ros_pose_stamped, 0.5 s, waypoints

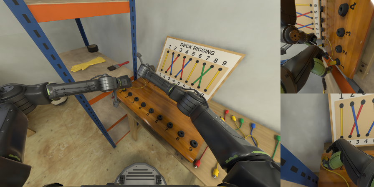R 749 -44 110, 64 31 -71, 48 -88 5, 16, tips 15 26 124, 15 70 125, 6 43 67, -10 40 61, -22 40 56. L 580 111 104, 64 31 -70, -39 92 4, 16, tips 15 -25 124, 15 -69 125, 7 -44 67, -10 -41 60, -22 -40 54. Base. Head 0 46. Camera 105 2 526, 69 0 -72, 0 -100 0
right_pose: {position: {x: 0.7489, y: -0.0443, z: 0.1098}, orientation: {x: -0.893, y: -0.238, z: -0.376, w: 0.073}}
right_gripper: {position: 0.0158}
right_thumb: {thumb_x: 0.0154, thumb_y: 0.0259, thumb_z: 0.1240}
right_index: {index_x: 0.0149, index_y: 0.0699, index_z: 0.1251}
right_middle: {middle_x: 0.0065, middle_y: 0.0434, middle_z: 0.0674}
right_ring: {ring_x: -0.0100, ring_y: 0.0404, ring_z: 0.0610}
right_little: {little_x: -0.0218, little_y: 0.0395, little_z: 0.0558}
left_pose: {position: {x: 0.5803, y: 0.1107, z: 0.1044}, orientation: {x: -0.176, y: 0.906, z: 0.096, w: 0.374}}
left_gripper: {position: 0.0160}
left_thumb: {thumb_x: 0.0151, thumb_y: -0.0255, thumb_z: 0.1240}
left_index: {index_x: 0.0151, index_y: -0.0694, index_z: 0.1252}
left_middle: {middle_x: 0.0065, middle_y: -0.0437, middle_z: 0.0672}
left_ring: {ring_x: -0.0097, ring_y: -0.0412, ring_z: 0.0597}
left_little: {little_x: -0.0220, little_y: -0.0405, little_z: 0.0541}
base: {forward: 0.0000, left: 0.0000, turn_left: 0.000}
head: {pan: -0.001, tilt: 0.800}

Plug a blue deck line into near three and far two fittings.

right_pose: {position: {x: 0.7306, y: -0.0750, z: 0.1678}, orientation: {x: -0.867, y: -0.369, z: -0.335, w: 0.007}}
right_gripper: {position: 0.0151}
right_thumb: {thumb_x: 0.0151, thumb_y: 0.0253, thumb_z: 0.1243}
right_index: {index_x: 0.0145, index_y: 0.0683, index_z: 0.1251}
right_middle: {middle_x: 0.0065, middle_y: 0.0426, middle_z: 0.0727}
right_ring: {ring_x: -0.0100, ring_y: 0.0402, ring_z: 0.0659}
right_little: {little_x: -0.0215, little_y: 0.0396, little_z: 0.0596}
left_pose: {position: {x: 0.5403, y: 0.0768, z: 0.1463}, orientation: {x: -0.126, y: 0.945, z: 0.100, w: 0.285}}
left_gripper: {position: 0.0154}
left_thumb: {thumb_x: 0.0154, thumb_y: -0.0253, thumb_z: 0.1242}
left_index: {index_x: 0.0149, index_y: -0.0685, index_z: 0.1257}
left_middle: {middle_x: 0.0066, middle_y: -0.0433, middle_z: 0.0746}
left_ring: {ring_x: -0.0097, ring_y: -0.0404, ring_z: 0.0640}
left_little: {little_x: -0.0205, little_y: -0.0388, little_z: 0.0584}
base: {forward: 0.0000, left: -0.0002, turn_left: -0.001}
